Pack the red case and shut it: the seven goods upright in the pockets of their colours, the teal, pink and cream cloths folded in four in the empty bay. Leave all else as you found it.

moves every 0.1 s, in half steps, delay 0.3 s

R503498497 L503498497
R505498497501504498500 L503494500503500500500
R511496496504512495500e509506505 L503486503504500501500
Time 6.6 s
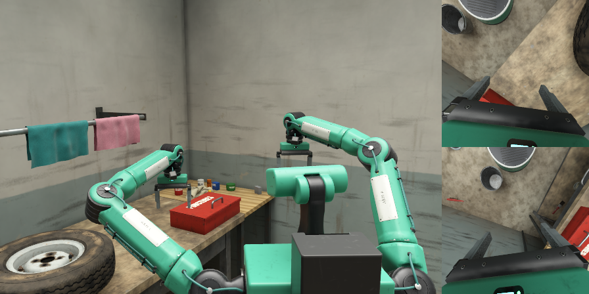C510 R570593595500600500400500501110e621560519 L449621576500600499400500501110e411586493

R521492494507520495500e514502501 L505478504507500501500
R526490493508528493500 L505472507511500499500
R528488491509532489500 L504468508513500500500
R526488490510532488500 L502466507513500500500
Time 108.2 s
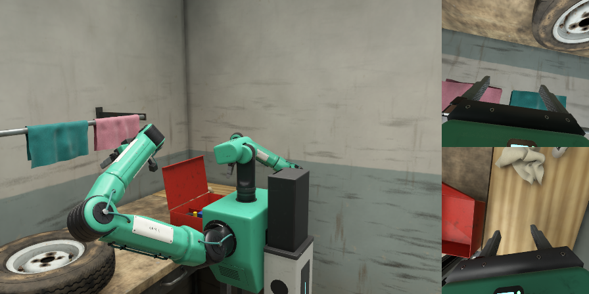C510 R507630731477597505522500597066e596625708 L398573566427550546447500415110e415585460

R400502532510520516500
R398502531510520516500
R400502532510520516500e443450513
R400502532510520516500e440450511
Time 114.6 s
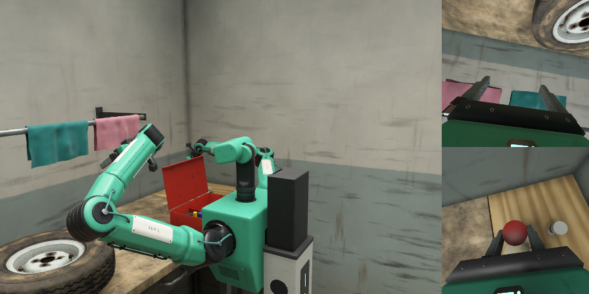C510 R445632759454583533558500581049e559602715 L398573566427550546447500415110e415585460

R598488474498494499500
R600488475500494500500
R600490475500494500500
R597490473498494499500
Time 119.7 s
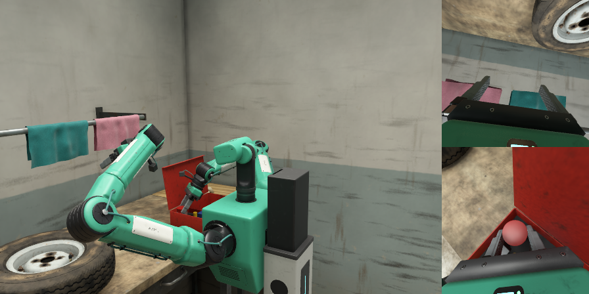C510 R448648640447583483469500595049e547591710 L397573566427550546447500415110e415585460

R501500498
R501502498
hold
R503502500
R503506500
R501508498
R501510498
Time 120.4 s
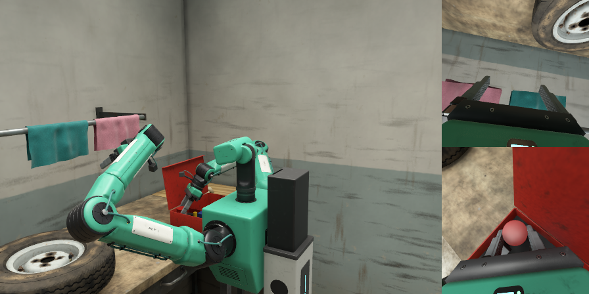C510 R448648640447583483469500595049e547591710 L397573566427550546447500415110e415585460

R503512500
R503512500
R503510500
R501508498
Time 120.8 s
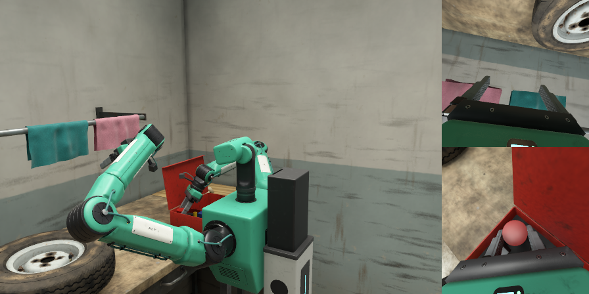C510 R448651640447583483469500595049e546592711 L397573566427550546447500415110e415585460

R501506498
hold
R503500500
hold
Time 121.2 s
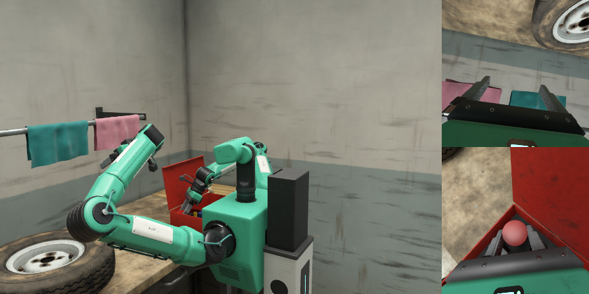C510 R448653640447583483469500595049e545593711 L397573566427550546447500415110e415585460

hold
hold
R501498498500500500504
hold
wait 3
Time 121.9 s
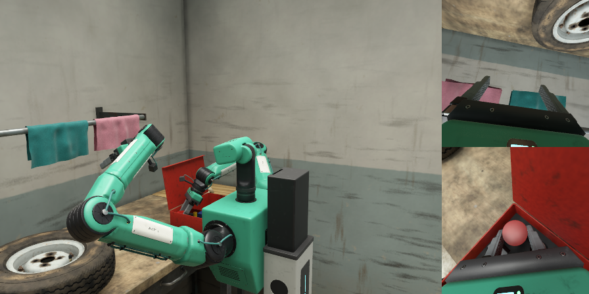C510 R448654640447583483469500595051e545593711 L397573566427550546447500415110e415585460

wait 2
R503490500
R506478502
R510464503
R516454503e527488496
R527442509e539490496
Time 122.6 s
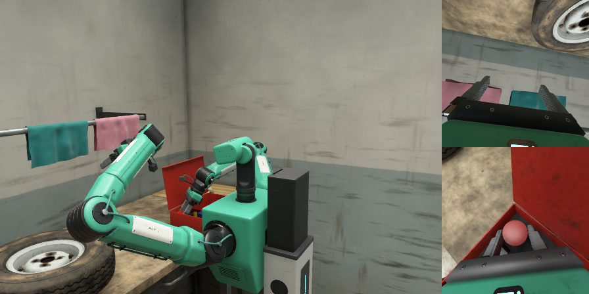C510 R448654640447583483469500595053e545593711 L397573566427550546447500415110e415585460

R539438516500502500500e555500498
R552452537501510498500e573518505
R563468559500518497500e586534505
R569480571500524497500
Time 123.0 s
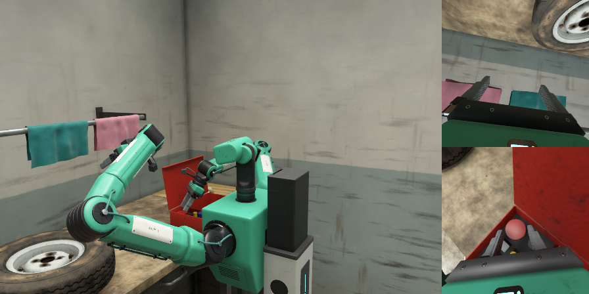C510 R451645641447583483469500595053e552591711 L397573566427550546447500415110e415585460

R568488575501526496503
R569490577501526496500
R568490575501526496500
R569490577501526496500
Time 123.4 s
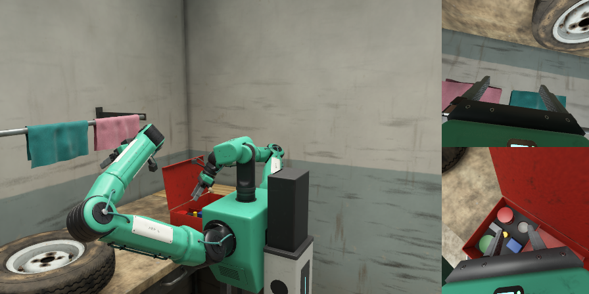C510 R464635653446583489481500598053e570598711 L398573566427550546447500415110e415585460

R569490577501526496500
R569490577501526496500
R567490577501526496500
R561492583501526496500
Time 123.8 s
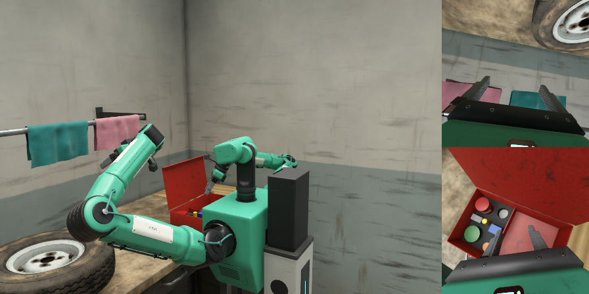C510 R479633670447585499500500600056e587613711 L398573566427550546447500415110e415585460

R554494590501526496500
R541496595500528497500
R531498599501528498500
R525500600501526498500
